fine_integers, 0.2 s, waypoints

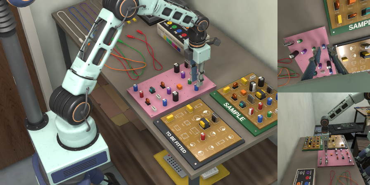R 572 101 58, 0 0 -100, 8 -100 0, 27. Camera -176 -1094 1312, 28 68 -68, 89 -44 -7
57151,10076,5778,31360,1246,30,2680

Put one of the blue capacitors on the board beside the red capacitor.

57084,10040,5425,31398,1260,52,2680
